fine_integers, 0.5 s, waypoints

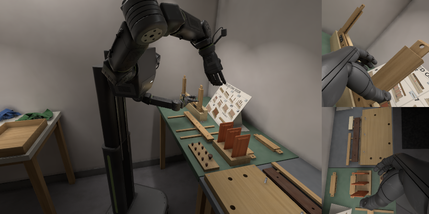R 491 -70 482, 44 65 -62, 17 -74 -65, 63, tips 13 1 104, 18 77 106, 3 77 106, -10 77 102, -23 78 90. L 356 448 173, 93 37 -6, 37 -93 -4, 63, tips 13 -1 104, 18 -77 105, 3 -77 106, -11 -78 102, -23 -78 91. Base. Camera 442 -828 640, -26 88 -39, 96 28 0
49079,-7014,48203,-23237,58,-6265,6291,1276,141,10427,1759,7695,10567,313,7689,10564,-1042,7696,10237,-2338,7801,9019,35619,44807,17322,-20661,-3556,-19383,6343,1270,-118,10437,1776,-7733,10526,337,-7710,10552,-1060,-7761,10227,-2294,-7805,9061,0,0,0

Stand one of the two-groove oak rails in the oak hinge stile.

49058,-7015,48206,-23234,57,-6270,6291,1282,85,10427,1761,7677,10569,315,7773,10560,-1040,7772,10233,-2332,7749,9073,37471,32435,30236,-20058,4321,-19483,6211,1272,-234,10441,1793,-7732,10531,340,-7736,10548,-1057,-7782,10223,-2298,-7868,9075,-11,-7,-1
